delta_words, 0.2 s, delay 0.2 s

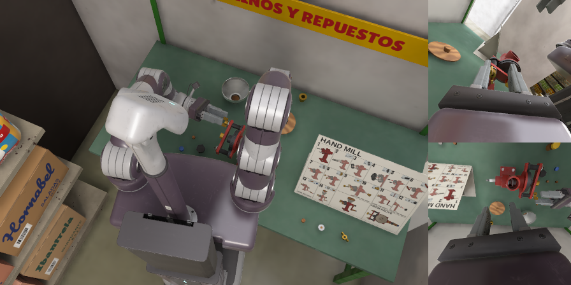R 136 1134 585, 0 100 0, -98 0 18, 43. L -24 1328 694, 91 0 -42, -36 -50 -79, 40. Base. Camera 1515, -4 91 41, 100 4 0

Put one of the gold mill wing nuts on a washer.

R right 0 tipaway 0 L left 4 up 9 near 10 tipnear 3 tipleft 1 B500500500
